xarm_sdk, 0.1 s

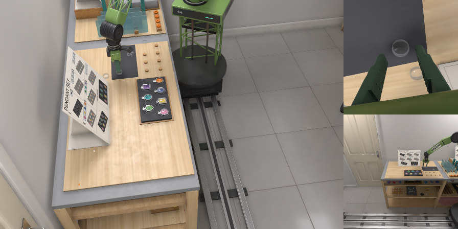R 888 -154 45, 0 0 -100, 87 49 0, 50. Base. Camera 2161 704 1359, -61 -26 -75, -37 93 -3
arm.set_servo_cartesian([888.3, -153.5, 45.5, 179.9, -0.2, 119.6])
arm.set_gripper_position(412)
base.move(0.0, 0.0, 0.0)

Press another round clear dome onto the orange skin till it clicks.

arm.set_servo_cartesian([888.7, -154.4, 44.7, 180.0, 0.0, 119.5])
base.move(0.0, -0.1, 0.0)
